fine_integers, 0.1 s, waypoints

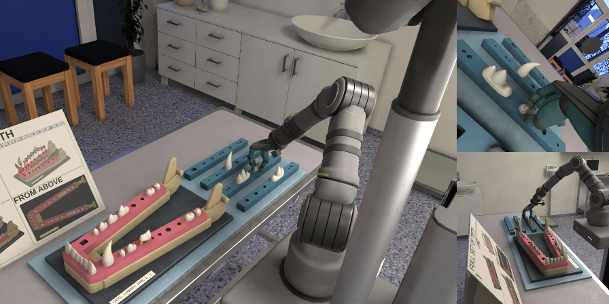R 434 -312 852, 0 0 -100, 100 0 0, 11, tips 13 27 104, 20 51 105, 6 51 105. Base. Camera -155 629 1608, 51 -67 -54, -77 -63 7
43392,-31237,85218,22220,22204,33,1115,1297,2710,10428,2001,5117,10528,554,5054,10545,0,0,0

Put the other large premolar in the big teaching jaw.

43364,-31090,87424,22227,22251,81,0,1351,3335,10250,1934,4879,10448,534,4709,10437,-72,15,8
